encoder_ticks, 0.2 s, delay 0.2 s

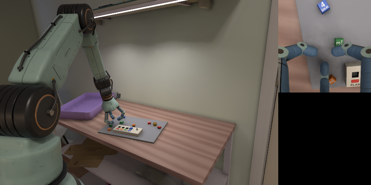R joints -29 42 100 -27 21 167, 484 253 28, 23 1 -97, -39 -91 -11, 30, tips 0 -23 132, 19 11 133, -20 11 133. Torso joints 269. Base. Camera -174 -452 476, 75 59 -29, 60 -80 -7
1723,2525,3186,1737,2284,3943,30,0,-23,132,19,11,133,-20,11,133,269,0,0,2048

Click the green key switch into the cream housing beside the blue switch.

1722,2517,3190,1738,2287,3941,30,0,-23,132,20,11,133,-20,13,134,269,0,0,2048
